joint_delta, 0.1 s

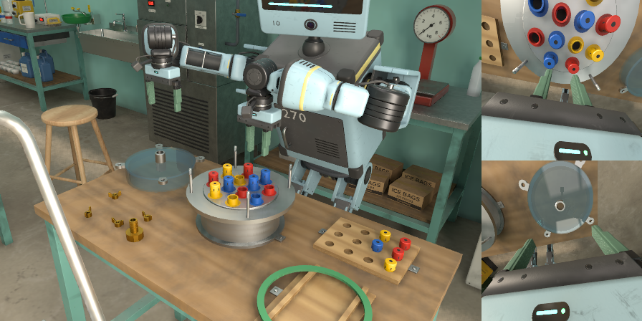R joints 132 63 -81 109 -75 109 -131, 443 -338 1096, 0 0 -100, 0 -100 0, 110. L joints 128 20 -85 100 -77 97 -98, 452 39 1049, 0 -1 -100, 1 -100 1, 37. Torso joints 412. Base. Camera 1315 649 1522, -71 -55 -43, -62 79 1

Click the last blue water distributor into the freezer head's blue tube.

L497586512558506516476500 B500500500
